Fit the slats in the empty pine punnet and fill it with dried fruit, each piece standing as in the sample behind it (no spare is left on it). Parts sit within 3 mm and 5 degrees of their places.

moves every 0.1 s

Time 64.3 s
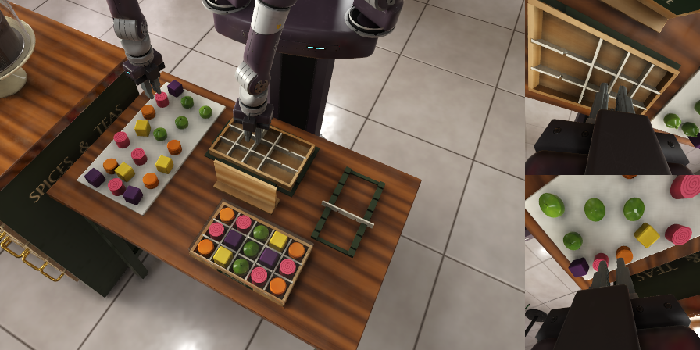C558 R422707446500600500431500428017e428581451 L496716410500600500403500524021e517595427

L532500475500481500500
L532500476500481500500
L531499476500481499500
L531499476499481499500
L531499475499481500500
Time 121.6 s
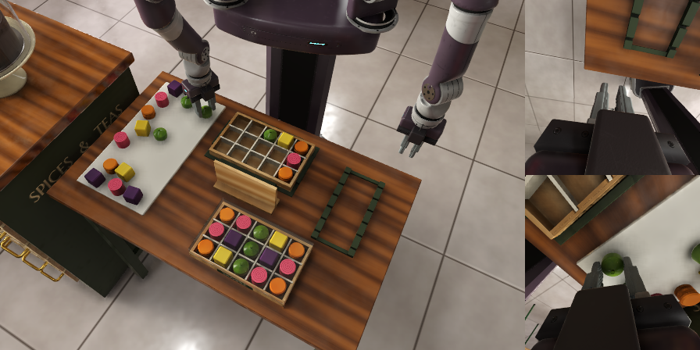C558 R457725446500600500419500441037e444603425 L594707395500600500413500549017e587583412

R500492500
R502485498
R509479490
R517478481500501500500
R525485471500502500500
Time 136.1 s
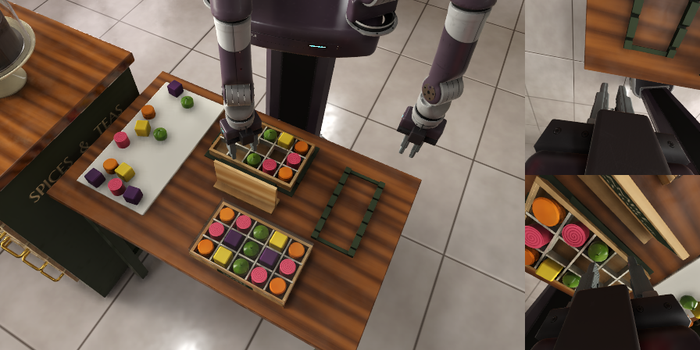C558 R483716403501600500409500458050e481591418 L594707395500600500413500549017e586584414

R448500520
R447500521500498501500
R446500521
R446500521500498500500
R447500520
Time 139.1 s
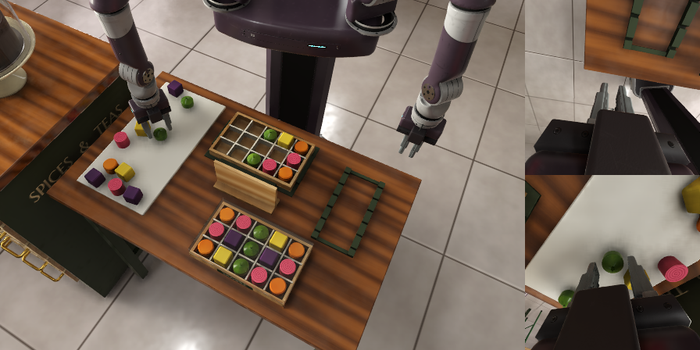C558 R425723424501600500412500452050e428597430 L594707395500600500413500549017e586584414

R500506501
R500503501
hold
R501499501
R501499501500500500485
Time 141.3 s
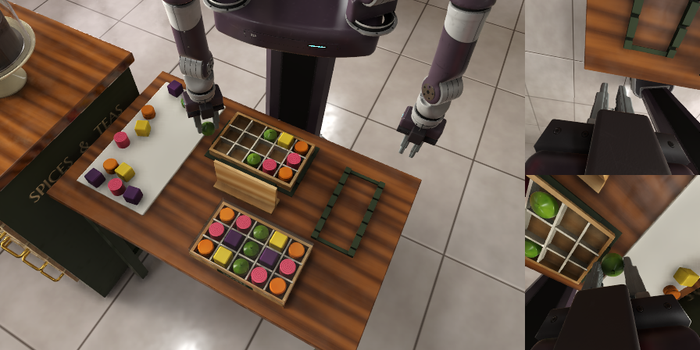C558 R465711418499600500405499469037e465584420 L594707395500600500413500549017e586584414

R552499493500507499500
R551500492500507499500
R551501492500507499500
R548502493499507499500
R538508494499505499500
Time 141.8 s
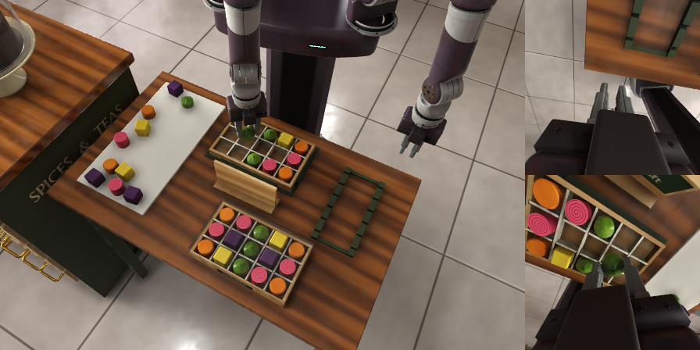C558 R492711414499600500402499482037e490585420 L594707395500600500413500549017e586584414

R527515495500504499500
R515515496
R506512498
R502506499
Re502501491
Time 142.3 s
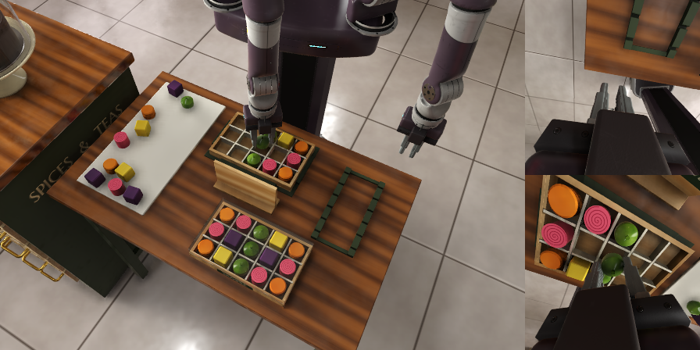C558 R500718413500600500401500485037e497592419 L594707395500600500413500549017e586584414

Re502500490
Re502499490
Re502500489
Re502500489
R499499501
R499498500
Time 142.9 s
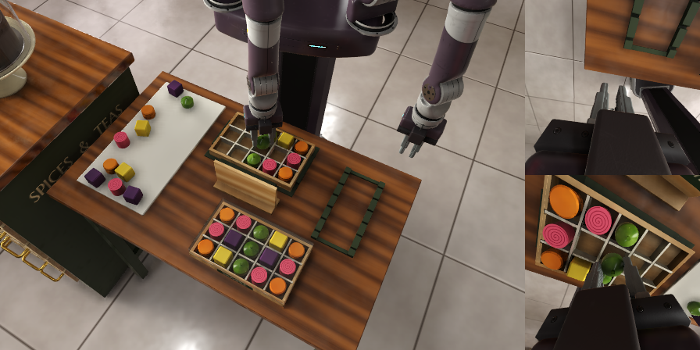C558 R500718412500600500401500485037e497592419 L594707395500600500413500549017e586584414

Re502498490
Re503499490
Re503499489
Re503499489
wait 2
R499504502
R499509502
R499512502
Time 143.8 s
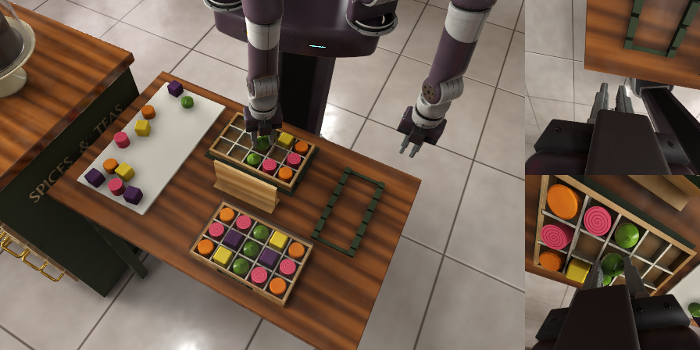C558 R500720412500600500401500485037e497594419 L594707395500600500413500549017e586584414

R499512501
R499510501
R499506501
R499502501
hold
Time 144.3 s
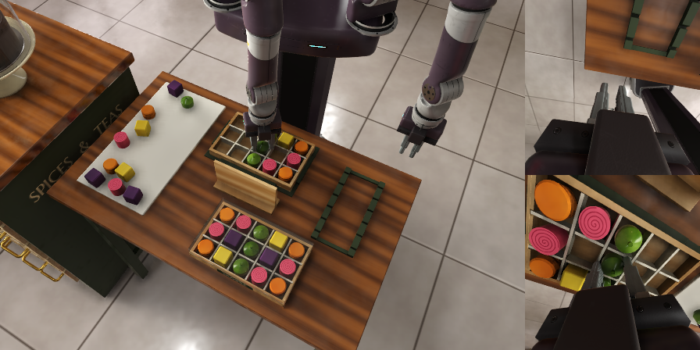C558 R499725412500600500401500485037e497598417 L594707395500600500413500549017e586584414

R500500501
hold
R499499501500500500504
R499499501
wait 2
R500498501
R500490501
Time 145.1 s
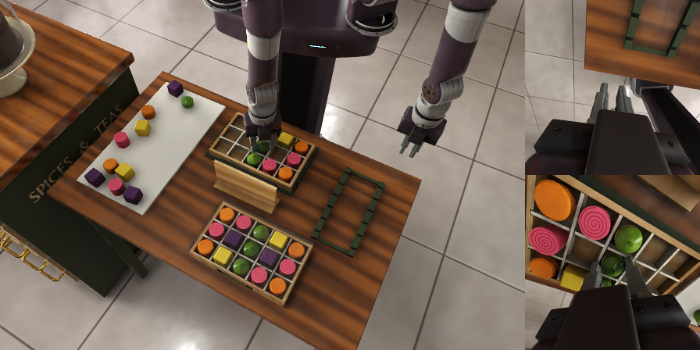C558 R500725412500600500401500485041e497598417 L594707395500600500413500549017e586584414

R499481501
R497471502
R494468503500499500500
R483476507500498500500
R469488512500497500500
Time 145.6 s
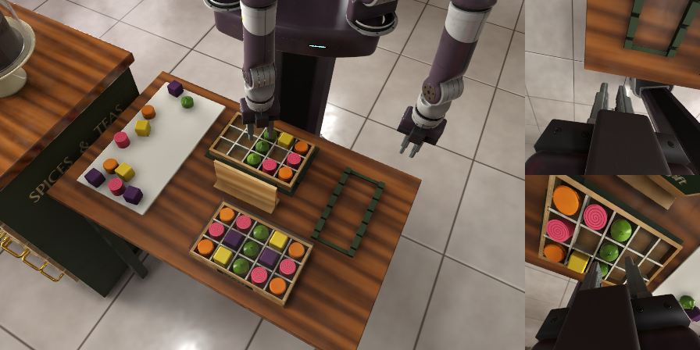C558 R496712414500600499401500484041e493586422 L594707395500600500413500549017e586584414

R457496516500496500500e466494497 Le500500501
R450498518501495500506
R447499520500494501500
R449500523500494501500
R450500527500495501500
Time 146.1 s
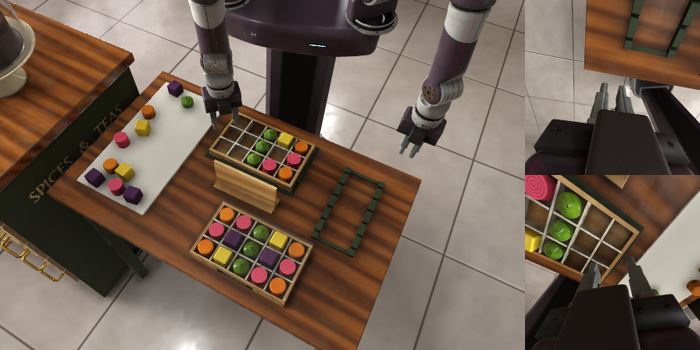C558 R471711423501600499403501475047e470584422 L594707395500600500413500549017e586584414

R452500531500495501500
R455500534500494501500
R457500537501494501500
R461500542501495502500
R464501545500495502500
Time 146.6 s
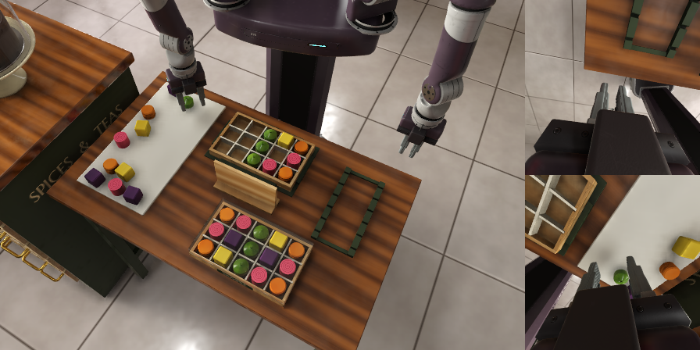C558 R448711441501600499406501465047e441585434 L594707395500600500413500549017e586584414

R468501547501495501500
R471500549501494501500
R475500547501495502500
R478502542501496502500
R485509531501497501500
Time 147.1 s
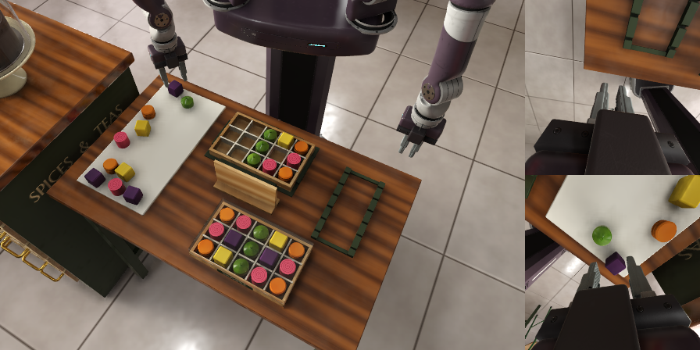C558 R433711465501600499410500457047e420586461 L594707396500600500413500549017e586584414

R491516520501498500500e479519519 Le500500501
R496518509
R498515503
R500508501501500501500
hold
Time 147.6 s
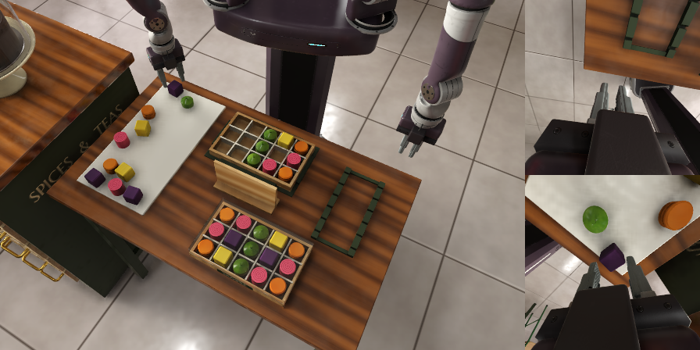C558 R431719470501600499411501455047e413594466 L594707396500600500413500549017e586584414

hold
hold
R501500501
hold
R500500500500498500500
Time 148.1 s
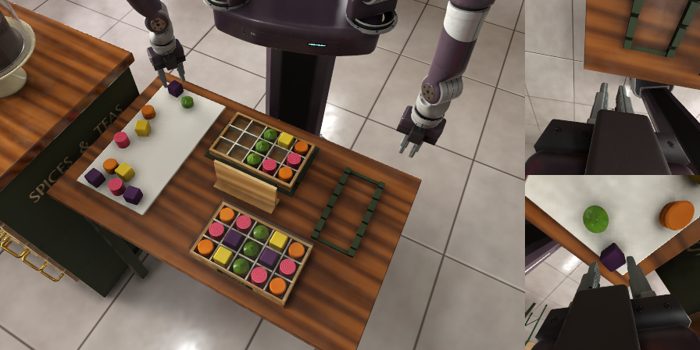C558 R431719470500600500411500455047e413594466 L594707395500600500413500549017e586584414

R500499500500495500500
R500499500500491500500
R501499500500486500500
R501499500500482500500
R500500500500481500500
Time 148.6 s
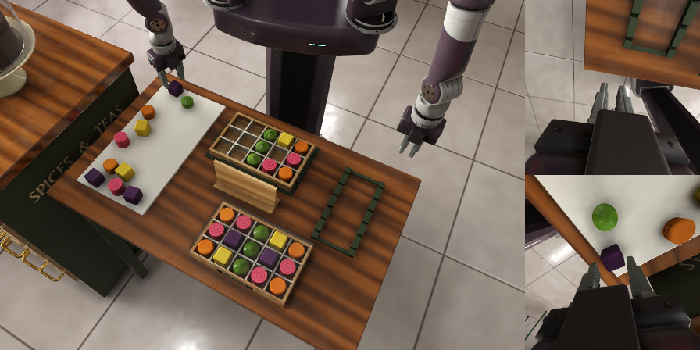C558 R431719470500600500422500437047e413594465 L594707395500600500413500549017e586584414

R500500500500483500500
R501499500500485500500
R501499501500488500500
R500500501499492500500
R500500500499495500500
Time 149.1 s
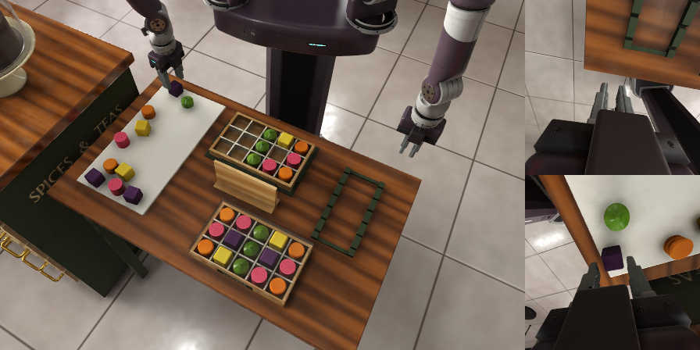C558 R431719469500600500441500419047e413594465 L594707395500600500413500549017e586584414

hold
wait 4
R501500501
hold
hold
hold
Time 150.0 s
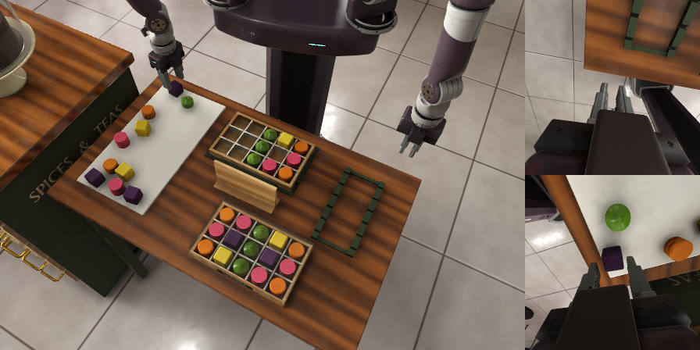C558 R431719469500600499442500419047e413595465 L594707395500600500413500549017e586584414

R501506500
R501513500
R500514500
R500511500
hold
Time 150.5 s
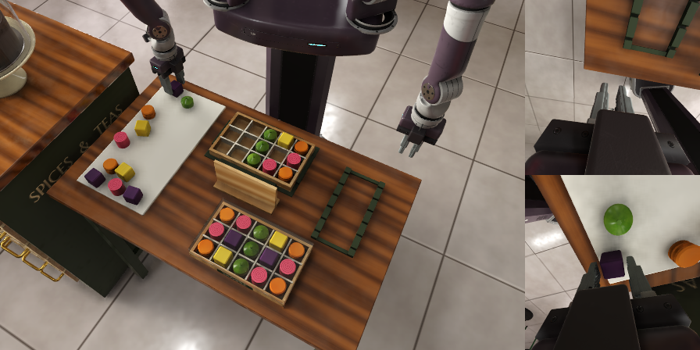C558 R431725469501600500442500419047e411601465 L594707395500600500413500549017e586584414

R501501501
hold
R500499500500500501487
R500499500
R500500500
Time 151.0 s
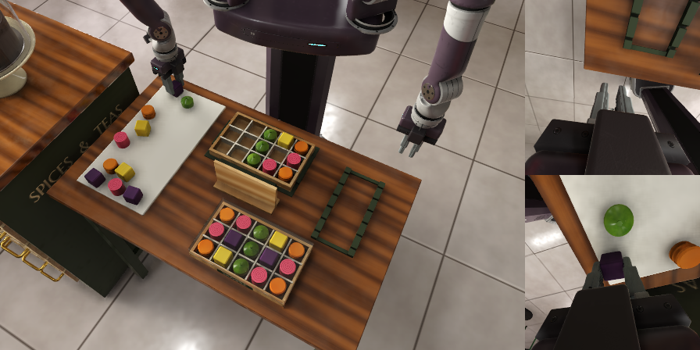C558 R431725469500600500442500419036e411601464 L594707395500600500413500549017e586584414

hold
hold
R500500501500500500497
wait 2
R500491500
R500481500
R502471500
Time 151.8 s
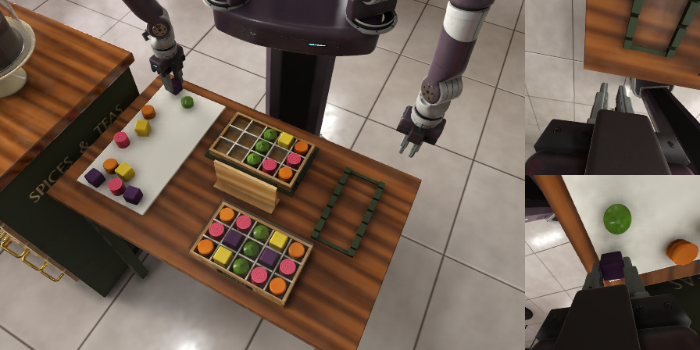C558 R431721469500600500442500419036e413597465 L594707395500600500413500549017e586584414

R504467497
R509475488
R517486478
R525494468500499499500
R533498461500498499500
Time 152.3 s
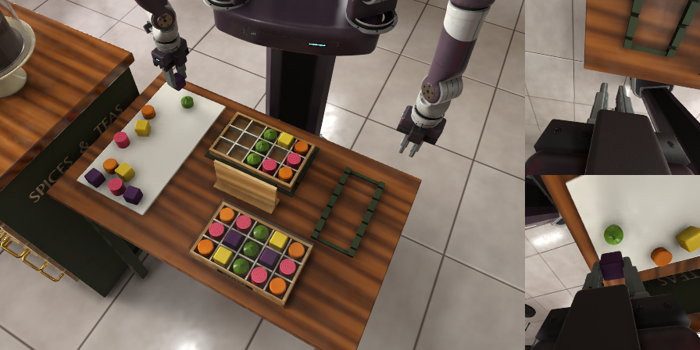C558 R438710460500600500442500418036e424585453 L594707396500600500413500549017e586584414

R538499459500498500500
R540499461499498500500
R541499464499498499500
R543499465499498498500
R544499466499498499500
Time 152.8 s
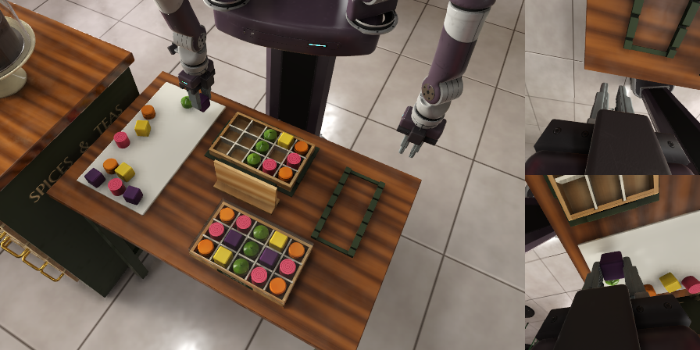C558 R458710440499600501445500417036e453585428 L594707395500600500413500549017e586584414

R545500468499498499500
R546500470499498498500
R546499472499498498500
R547499472499498499500
R546499472499498499500
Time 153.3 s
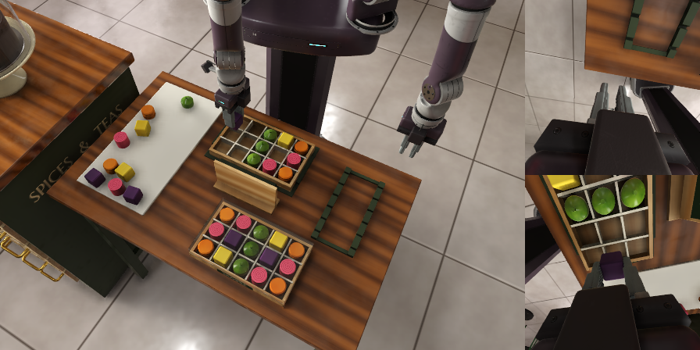C558 R483710423499600500448500415036e483583423 L594707395500600500413500549017e586584415

R547499472500498499500
R545500473500498499500
R542500474
R538500476499498500500
R529508484
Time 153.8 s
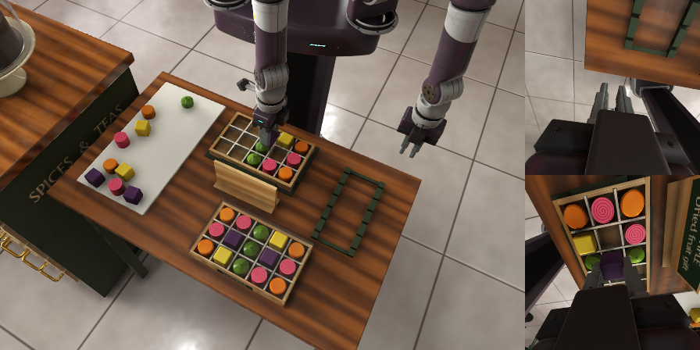C558 R506710409499600500451500413036e500586423 L594707395500600500413500549017e586584414

R518516491
R508518496
R502514499
R499508501
hold
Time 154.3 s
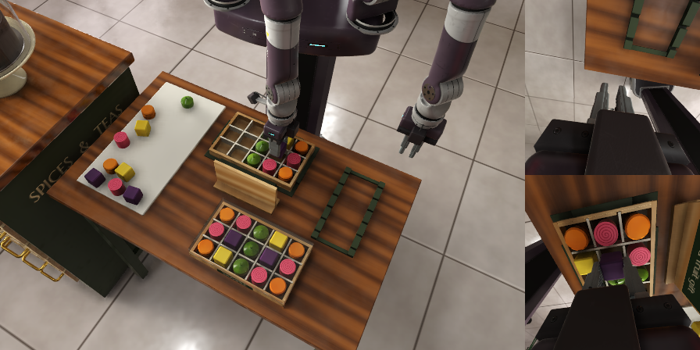C558 R511718406500600500451500413036e504593420 L594707395500600500413500549017e586584415

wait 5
R499499501
hold
hold
R499504501
R499509502
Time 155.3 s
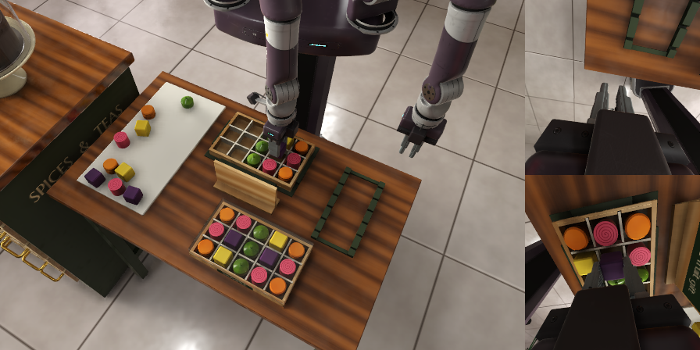C558 R510719406500600500451500413036e504594420 L594707395500600500413500549017e586584415

R499511502
R500511501
R500510501
R499506501
R499503501
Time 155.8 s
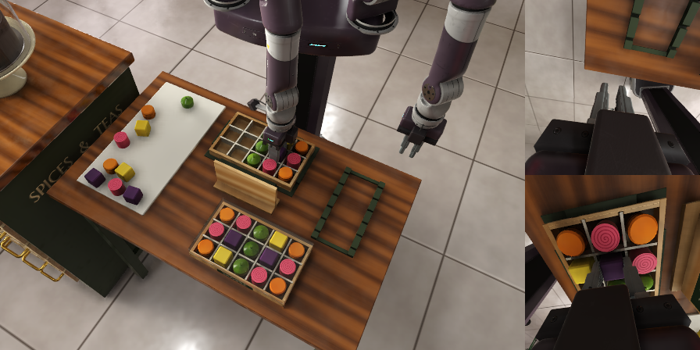C558 R510724406500600500451500413036e504599418 L594707395500600500413500549017e586584415

hold
hold
hold
R500499501500500500503
hold
R499494501
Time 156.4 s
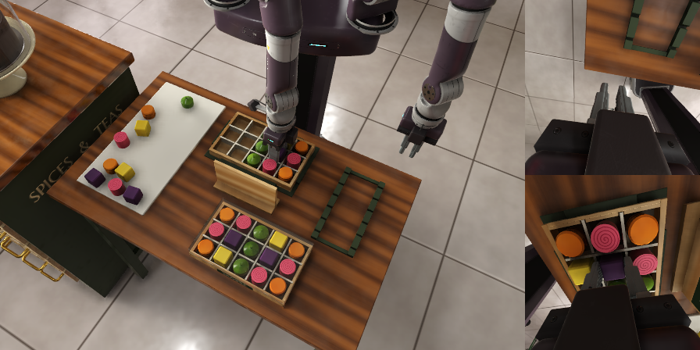C558 R510725406500600500451500413039e505599418 L594707395500600500413500549017e586584415

R499486501
R499477501
R498469502
R491471505500503500500
R480481509500508500500
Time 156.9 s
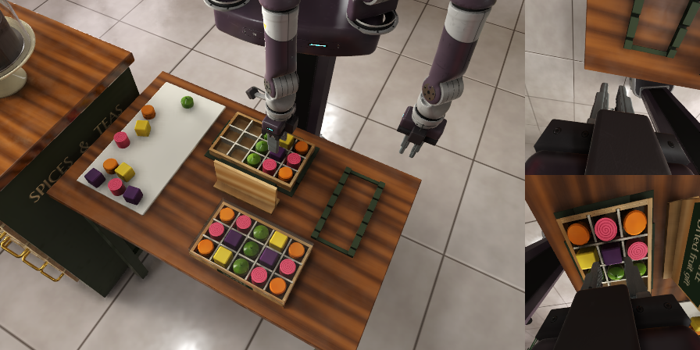C558 R510714407500600500451500413039e502588423 L594708395500600500413500549017e586584415

R468492513500512500500
R459497516500516500500
R453499519500518500511
R452500520501518500500
R453500520501518500500
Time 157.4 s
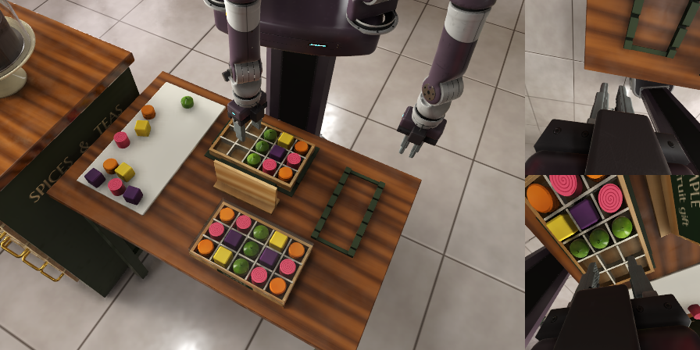C558 R488711416500600500427500431050e486584422 L594707395500600500413500549017e586584414

R454499519500519500500
R453499519500519501500
R453500520500518501500
R452500520500518501500
R453500519500519501500
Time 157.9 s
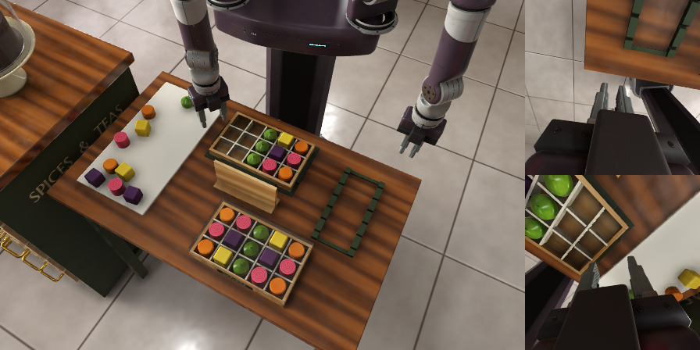C558 R463711426501600500408501460050e461584425 L594707395500600500413500549017e586584414

R453500520500519501500
R453500520500518501500
R453500520501518501500
R453500519501519501500
R453499519500519501500
